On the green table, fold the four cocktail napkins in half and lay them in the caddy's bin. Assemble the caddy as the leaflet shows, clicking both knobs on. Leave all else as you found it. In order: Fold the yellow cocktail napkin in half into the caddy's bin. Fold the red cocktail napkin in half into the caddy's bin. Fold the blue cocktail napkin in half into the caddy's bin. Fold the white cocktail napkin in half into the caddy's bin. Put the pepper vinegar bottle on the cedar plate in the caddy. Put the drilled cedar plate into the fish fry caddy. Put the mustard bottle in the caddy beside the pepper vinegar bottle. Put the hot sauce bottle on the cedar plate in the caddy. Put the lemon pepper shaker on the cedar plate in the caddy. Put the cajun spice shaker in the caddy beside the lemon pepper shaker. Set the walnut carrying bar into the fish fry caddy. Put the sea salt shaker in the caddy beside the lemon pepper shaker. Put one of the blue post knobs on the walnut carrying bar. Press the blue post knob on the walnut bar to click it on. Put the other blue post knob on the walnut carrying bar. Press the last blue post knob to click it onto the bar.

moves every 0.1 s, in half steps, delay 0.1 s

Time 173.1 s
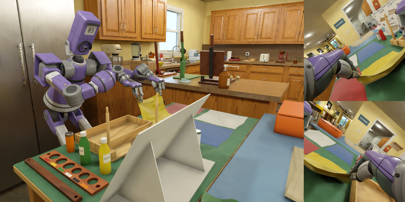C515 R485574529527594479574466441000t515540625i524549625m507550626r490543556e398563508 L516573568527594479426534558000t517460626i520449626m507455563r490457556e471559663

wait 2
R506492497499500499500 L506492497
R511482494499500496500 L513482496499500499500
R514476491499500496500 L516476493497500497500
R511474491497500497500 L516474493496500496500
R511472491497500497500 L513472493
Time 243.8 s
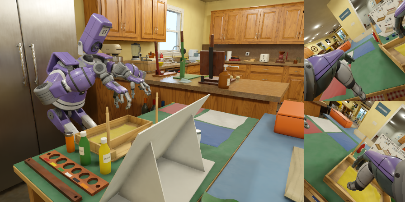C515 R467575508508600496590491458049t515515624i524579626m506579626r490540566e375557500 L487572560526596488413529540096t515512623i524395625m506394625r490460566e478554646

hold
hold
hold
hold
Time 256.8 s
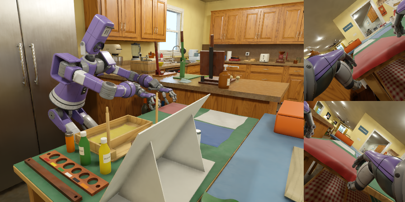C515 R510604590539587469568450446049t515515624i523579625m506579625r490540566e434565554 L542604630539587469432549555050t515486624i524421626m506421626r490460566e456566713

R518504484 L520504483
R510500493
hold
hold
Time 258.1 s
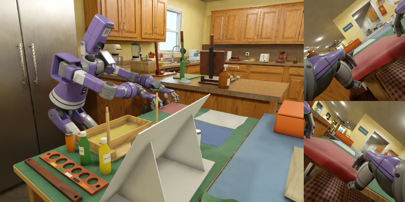C515 R512604588539587469568450446049t515515624i523579625m506579625r490540566e434565554 L544604628539587469432549554050t515486624i524421626m506421626r490460566e458567710

R503494497 L503494497
R503492497 L503494497
R503492497501500499500 L503494497
R501492496 L503492497499500499500
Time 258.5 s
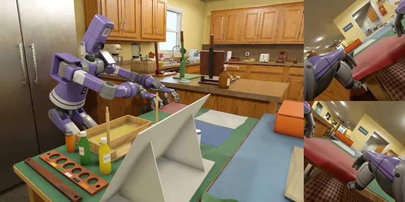C515 R513603587539587469568450446049t515515624i523579625m506579625r490540566e434565553 L545603628539587469432549554050t515486624i524421626m506421626r490460566e459566710

R501490496 L503490497
R503488497 L503488497
R501488499e504488499 L503488497
R501490499 L503488497
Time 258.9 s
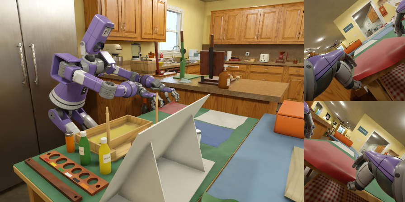C515 R513601586539587469568450446049t515515624i523579625m506579625r490540566e434563553 L545601627539586469433550554050t515486624i524421626m506421626r490460566e459566710

R503490497 L503488497
R506490497 L503490497
R507490496 L506492497
R507494496 L507494496
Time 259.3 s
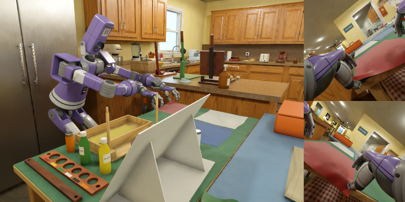C515 R514599586539587469568450446049t515515624i523579625m506579625r490540566e435562552 L546599627539587469433550554050t515486624i524421626m506421626r490460566e460565709

R507496493 L508496494
R507498493 L508496491
R507500493 L507498493
R507500493 L508498494
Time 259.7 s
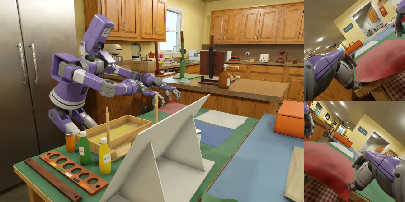C515 R515598585539587469568450446049t515515624i523579625m506579625r490540566e435561552 L548598625539587469433550554050t515486624i524421626m506421626r490460566e461565707

R507500496 L507500496
R506500497 L507500496
hold
hold
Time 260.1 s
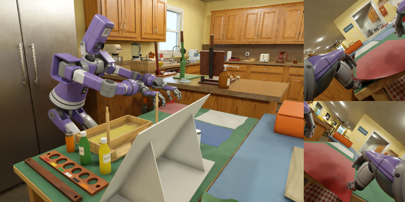C515 R517598584539587469568450446049t515515624i523579625m506579625r490540566e435561552 L549598624539587469433550554050t515486624i524421626m506421626r490460566e462565706

hold
hold
R496496504
R490494510
R485494516
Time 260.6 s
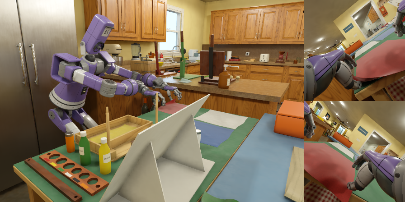C515 R516597585539587469568450446049t515515624i523579625m506579625r490540566e435561552 L549598624539586469433550554050t515486624i524421626m506421626r490460566e462565706

R480496517500502500500
R479500519499502499500
R475504523e503502508
R472514526497500497500
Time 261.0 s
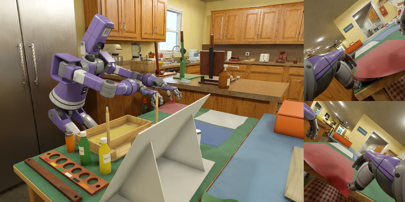C515 R511597589540586469567449446049t515515624i523579625m506579625r490540566e435562553 L549598624539587469433550554050t515486624i524421626m506421626r490460566e462565706

R472522523494500494500
R477528517493500490500
R486530511490500487500
R492530506490500487500e489534517
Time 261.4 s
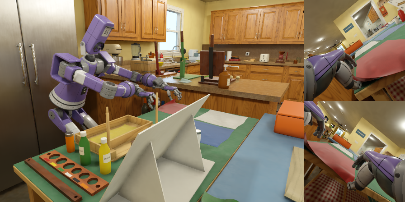C515 R507602592545582464564443449049t515515624i523579625m506579625r490540566e434566556 L549598624539587469433550554050t515486624i524421626m506421626r490460566e462565706

R497526503490500487500e486534514
R503524497490500487500e489530511
R511518491491500489500e492522509
R515510487494500494500e493516501
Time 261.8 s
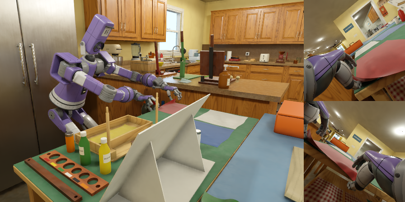C515 R508607592552575459558434453049t515515624i523579625m506579625r490540566e432572558 L549598624539587469433550554050t515486624i524421626m506421626r490460566e462565706

R517502486e493510499
R517500486e494508497
R515500487e494508497
R508500491
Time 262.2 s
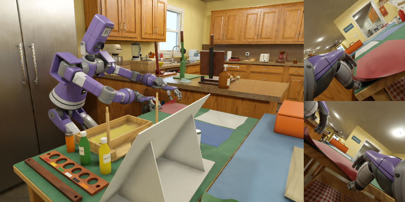C515 R511607589552574458558433453049t515515624i523579625m506579625r490540566e431574558 L549598624539587469433550554050t515486624i524421626m506421626r490460566e462565706

R504500496
hold
hold
hold
R500498500501500501500
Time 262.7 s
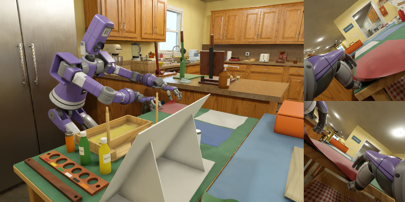C515 R512607588552574458558433453049t515515624i523579625m506579625r490540566e430574558 L549598624539587469433550554050t515486624i524421626m506421626r490460566e462565706

Re494508500
R503496500503500503500
R503496500504500504500e493512499
R501494499504500504500
